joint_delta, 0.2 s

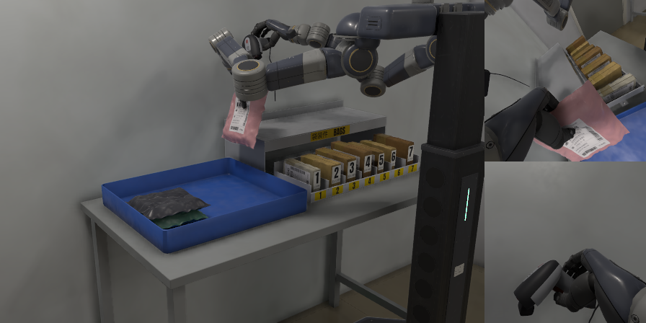R joints -9 65 -51 86 -14 -63 59, 605 157 1282, 74 33 -59, 59 12 80, 37, tips 15 17 124, 21 69 125, 4 70 125, -12 69 122, -28 67 109. L joints 60 81 -73 77 109 -92 -66, 484 281 1092, -1 6 -100, -7 100 6, 3, tips 16 -25 123, 20 -43 123, 5 -43 123, -12 -47 122, -28 -88 110. Torso joints 658. Base. Camera -968 1355 1461, 77 -56 -30, -58 -81 -1

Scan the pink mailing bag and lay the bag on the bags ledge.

R505501502507506498494485t502529493i499486496m500492497r500494498l500500500 L499505504500503496504497t501484496i500509495m500502498r500500499l500499500 B500500500
